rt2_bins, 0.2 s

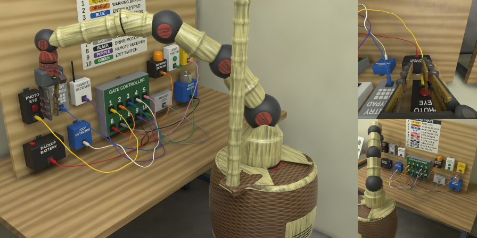R 576 552 1052, 11 3 -99, -21 98 0, 23. Base. Camera -887 1087 1733, 71 -55 -43, -61 -79 0

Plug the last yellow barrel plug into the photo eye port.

0 103 109 138 129 127 128 133 128 128 128
